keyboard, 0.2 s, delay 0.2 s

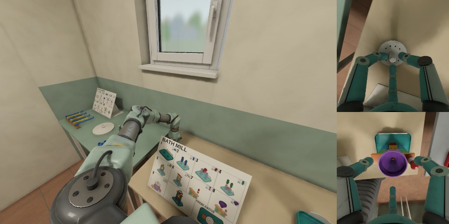R 650 357 97, 0 100 1, 32 1 -95, 102, tips 0 -56 147, 52 30 147, -52 30 147. L 45 648 630, 2 100 6, 89 -5 46, 29, tips 0 23 147, 19 -11 146, -19 -11 146. Base. Head 50 30. Camera 686, 0 50 87, 100 0 0

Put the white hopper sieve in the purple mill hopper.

L> f1
